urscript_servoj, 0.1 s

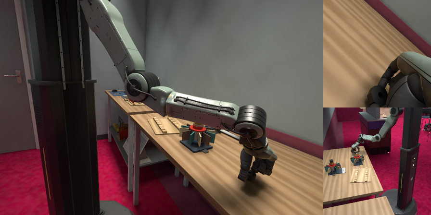R joints -1 29 58 34 -70 -68, 693 128 22, 1 0 -100, 47 88 0, 19, tips 22 29 128, 23 83 130, 8 52 80, -13 49 72. Torso joints 768. Base. Camera 624 -440 372, -45 86 -24, 88 47 6
servoj([-0.0178, 0.5141, 1.0036, 0.5927, -1.2264, -1.1901])
rq_move(212)
set_thumb([0.022, 0.029, 0.128])
set_index([0.023, 0.083, 0.130])
set_middle([0.008, 0.052, 0.080])
set_ring([-0.013, 0.049, 0.072])
set_torso([0.768])
set_base([0.000, 0.000, 0.0000])

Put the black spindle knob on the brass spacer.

servoj([-0.0458, 0.4571, 1.1733, 0.5891, -1.3517, -1.1743])
rq_move(246)
set_thumb([0.022, 0.035, 0.126])
set_index([0.024, 0.075, 0.128])
set_middle([0.008, 0.052, 0.076])
set_ring([-0.013, 0.050, 0.069])
set_base([0.000, 0.000, -0.0002])
